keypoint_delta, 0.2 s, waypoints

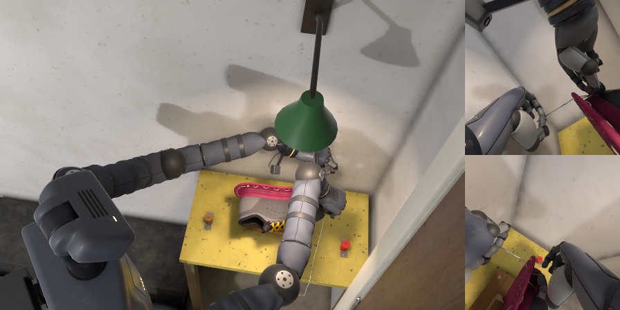R 293 1280 667, -14 98 12, 97 16 -16, 5, tips 17 32 106, 18 62 108, 7 44 74, -10 40 66, -22 39 59. L 315 1275 775, 53 83 -15, -83 55 13, 0, tips 18 -39 106, 19 -51 108, 7 -45 63, -10 -43 56, -22 -41 51. Base. Camera 1487, 1 83 55, 100 -1 0

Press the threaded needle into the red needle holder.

R500500500504501499496499501t500500500i500500500m500500500r500500500l500500500 L501500498498500494498500493t501490494i503510492m500501501r500500500l500500500 B500500500
